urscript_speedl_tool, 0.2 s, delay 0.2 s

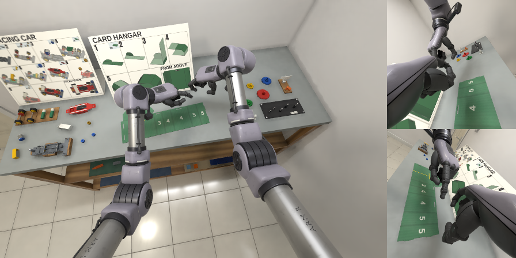R 36 583 465, -10 99 3, -95 -10 29, 24, tips 16 19 109, 23 74 110, 5 44 75, -11 40 66, -27 38 59. L -65 599 409, 34 93 13, -77 36 -53, 0, tips 33 -78 95, 26 -110 121, 5 -40 64, -11 -37 59, -27 -36 55. Base. Head -3 64. Camera 1495, 0 90 44, 100 0 0

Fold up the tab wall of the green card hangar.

speedl(in_tool([0.000, -0.009, 0.090, 0.00, 0.00, 0.00]), a=5) # right
rq_move(190) # right
set_thumb([0.000, 0.000, 0.000]) # right
set_index([0.000, 0.000, 0.000]) # right
set_middle([0.000, 0.000, 0.000]) # right
set_ring([0.000, 0.000, 0.000]) # right
set_little([0.000, 0.000, 0.000]) # right
speedl(in_tool([-0.008, 0.031, 0.081, 0.00, 0.00, 0.00]), a=5) # left
rq_move(255) # left
set_thumb([0.000, 0.000, 0.000]) # left
set_index([0.000, 0.000, 0.000]) # left
set_middle([0.000, 0.000, 0.000]) # left
set_ring([0.000, 0.000, 0.000]) # left
set_little([0.000, 0.000, 0.000]) # left
set_base([0.000, 0.000, 0.00])
set_head([0.00, 0.00])
